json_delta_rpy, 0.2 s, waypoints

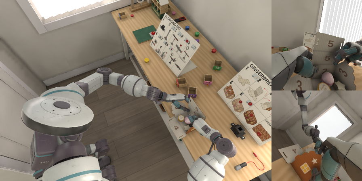R 791 -89 840, 14 56 -82, -35 80 49, 36, tips 23 19 140, 23 96 141, 9 54 93. L 796 7 814, 31 -72 -63, -93 -8 -36, 0, tips 23 -66 148, 30 -85 154, 6 -78 154. Base. Camera 392 -378 1915, 11 52 -85, 94 -34 -9

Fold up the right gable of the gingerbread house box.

{"right": {"position": {"x": -0.1, "y": 1.0, "z": -0.9}, "rotation": {"roll": 0.2, "pitch": 0.1, "yaw": 0.1}, "grip": 0.29, "thumb": {"thumb_x": -1.0, "thumb_y": 1.1, "thumb_z": -0.3}, "index": {"index_x": -0.1, "index_y": -0.1, "index_z": 0.0}, "middle": {"middle_x": 0.0, "middle_y": 0.0, "middle_z": -0.1}}, "left": {"position": {"x": 0.3, "y": -0.8, "z": -3.4}, "rotation": {"roll": 0.1, "pitch": 0.3, "yaw": -0.1}, "thumb": {"thumb_x": -1.8, "thumb_y": -11.9, "thumb_z": -6.0}, "index": {"index_x": -0.1, "index_y": 12.7, "index_z": -3.1}, "middle": {"middle_x": 0.3, "middle_y": 6.7, "middle_z": -2.4}}, "base": {"forward": 0.0, "left": 0.2, "turn_left": 0.0}}
